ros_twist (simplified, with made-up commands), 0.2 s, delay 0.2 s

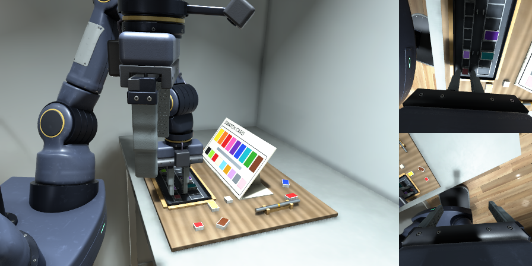R 340 -201 288, 0 0 -100, 0 -100 0, 110. L 348 126 48, 0 0 -100, 95 31 0, 23. Base. Camera 385 -518 406, 2 95 -31, 100 -1 4

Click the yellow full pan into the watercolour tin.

right_twist: {linear: {x: 0.000, y: 0.000, z: 0.000}, angular: {x: 0.00, y: 0.00, z: 0.00}}
right_gripper: {position: 0.110}
left_twist: {linear: {x: 0.077, y: -0.024, z: 0.018}, angular: {x: 0.04, y: 0.01, z: -1.46}}
left_gripper: {position: 0.041}
cmd_vel: {linear: {x: 0.000, y: 0.000}, angular: {z: 0.00}}
